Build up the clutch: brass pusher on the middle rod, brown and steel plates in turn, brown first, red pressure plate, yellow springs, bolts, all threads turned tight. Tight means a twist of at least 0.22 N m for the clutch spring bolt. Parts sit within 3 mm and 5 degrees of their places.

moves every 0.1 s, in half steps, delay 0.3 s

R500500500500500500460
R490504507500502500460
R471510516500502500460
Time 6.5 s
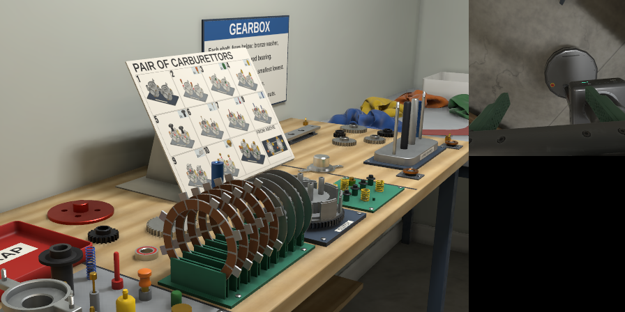C514 R585518373500600500488500599110e641437443

R445522532500506500500
R418532546500508500460
R402538557500510500460
R399540560500510500460
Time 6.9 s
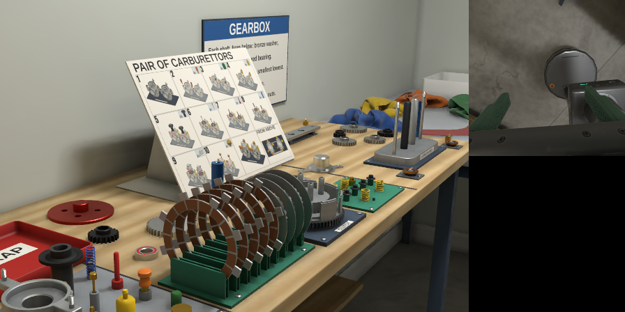C514 R581519375500600500489500599097e640437442

R403538567501512502471
R409538574501512502500
R415536582501510502500
R421536589501510502500
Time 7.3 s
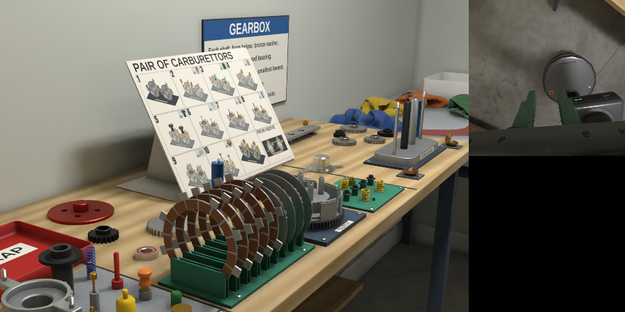C514 R560528387501600500497500600020e635437434

R427536596502510501500
R430536599502510501500
R437534601501512502500
R444534603501512502500
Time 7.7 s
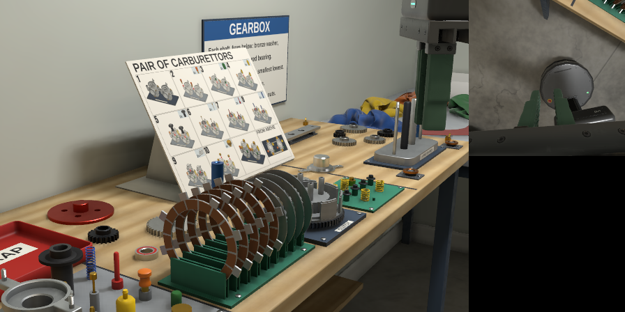C514 R542536405501600499505501600019e624438429

R454534609501510502500
R462532613502510501500
R469530617502510501500
R473532618502510501500
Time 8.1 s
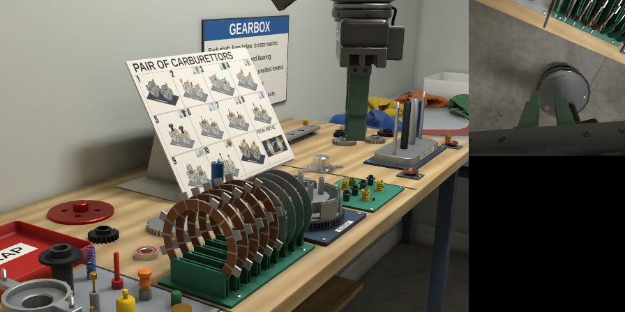C514 R529544427501600499513501599019e612440430

R480532618501512502500
R484530619500512500500
R492530619502510499500
R501530618502510501500
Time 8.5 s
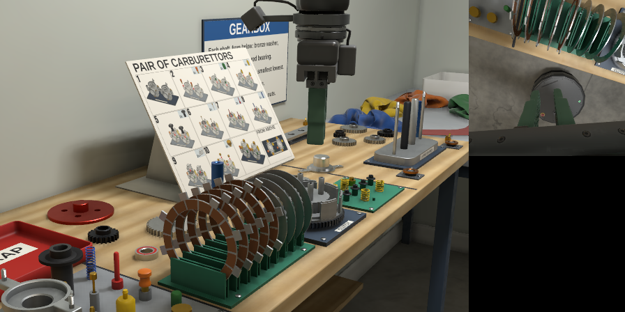C514 R522551452500600500521500598019e601443435

R511528618502510501500
R519528619502512499500
R523528618502512499500
R525528618501510502500
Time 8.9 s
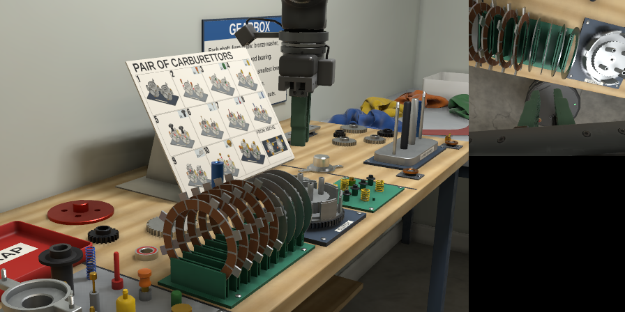C514 R521558478500600499529501596019e592447445

R529528615501510502500
R536528612502510499500
R543526608502510499500
R551526606502510499500
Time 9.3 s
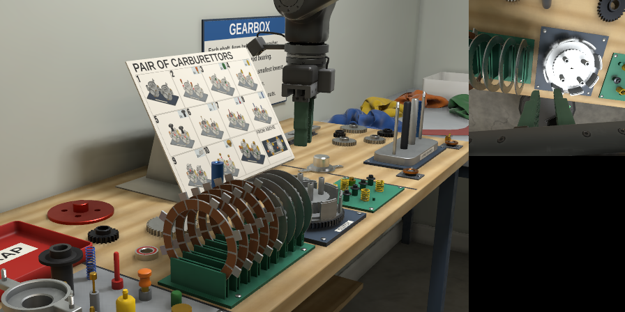C514 R526564504500600499536501593019e587452457

R560524601502512501500
R566524600502512501500
R570524599500510500500
R571526596500510500500
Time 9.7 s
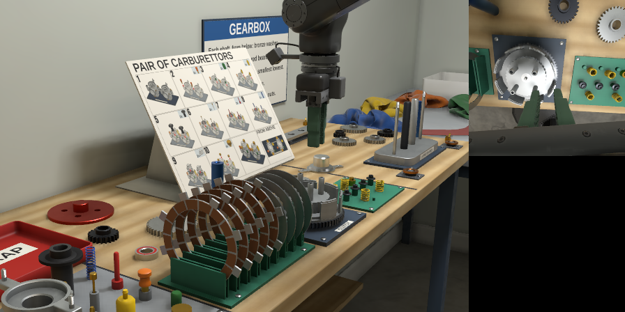C514 R535571528500600499544500590019e586457471

R569526597502510499500
R569526595502510499500
R554526574502508499500
R533528543502506499500
